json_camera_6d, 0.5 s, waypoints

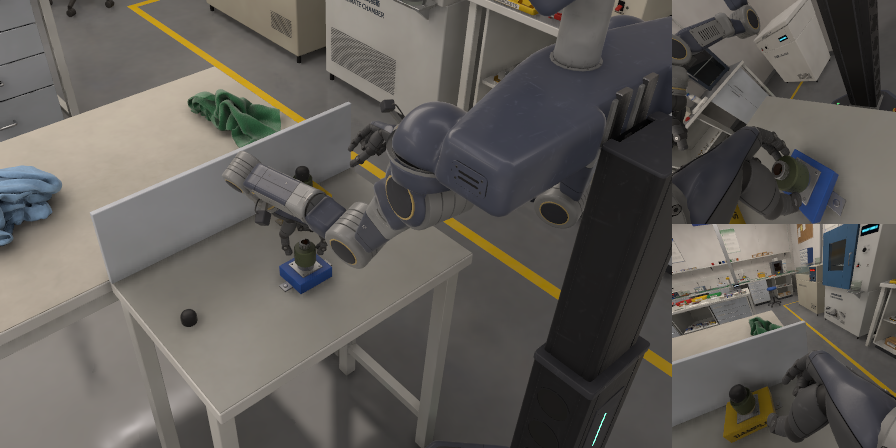R 41 -164 1663, -72 56 41, -6 -64 76, 29, tips 15 16 124, 15 77 125, 7 44 74, -10 40 66, -22 39 59. L -68 54 1543, 0 76 65, -99 10 -11, 52, tips 14 -13 125, 24 -80 126, 6 -80 126, -10 -41 60, -22 -40 54. Base. Camera 1119, 0 -76 -64
{"right": {"position": [0.041, -0.164, 1.663], "rotation": [-0.695, -0.521, -0.495, -0.063, -0.643, 0.764], "gripper": 0.029, "thumb": [0.015, 0.016, 0.124], "index": [0.015, 0.077, 0.125], "middle": [0.007, 0.044, 0.074], "ring": [-0.010, 0.040, 0.066], "little": [-0.022, 0.039, 0.059]}, "left": {"position": [-0.068, 0.054, 1.543], "rotation": [0.152, 0.640, -0.753, -0.988, 0.100, -0.114], "gripper": 0.052, "thumb": [0.014, -0.013, 0.125], "index": [0.024, -0.080, 0.126], "middle": [0.006, -0.080, 0.126], "ring": [-0.010, -0.041, 0.060], "little": [-0.022, -0.040, 0.054]}, "base": [0.000, 0.000, 0.000]}

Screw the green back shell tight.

{"right": {"position": [0.042, -0.164, 1.663], "rotation": [-0.695, -0.521, -0.496, -0.063, -0.643, 0.764], "gripper": 0.029, "thumb": [0.015, 0.016, 0.124], "index": [0.015, 0.077, 0.125], "middle": [0.007, 0.044, 0.074], "ring": [-0.010, 0.040, 0.066], "little": [-0.021, 0.039, 0.059]}, "left": {"position": [-0.067, 0.054, 1.543], "rotation": [0.927, 0.242, -0.286, -0.374, 0.598, -0.708], "gripper": 0.052, "thumb": [0.015, -0.013, 0.125], "index": [0.024, -0.080, 0.126], "middle": [0.006, -0.080, 0.126], "ring": [-0.010, -0.041, 0.064], "little": [-0.021, -0.039, 0.059]}, "base": [0.000, 0.000, 0.000]}
